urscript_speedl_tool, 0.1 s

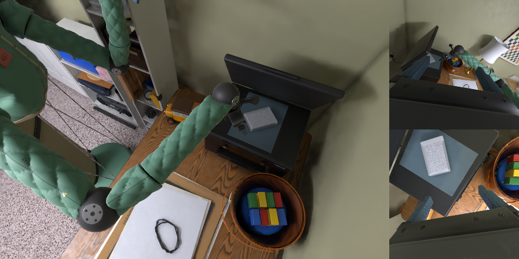R 155 710 428, 36 93 10, 27 0 -96, 110. L -160 341 684, 75 32 -58, -53 -25 -81, 110. Camera 1121, -4 88 48, 100 4 0

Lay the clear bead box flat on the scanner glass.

speedl(in_tool([0.000, 0.006, -0.019, 0.00, 0.00, 0.00]), a=5) # right
rq_move(0) # right
speedl(in_tool([0.000, 0.000, 0.000, 0.00, 0.00, 0.00]), a=5) # left
rq_move(0) # left
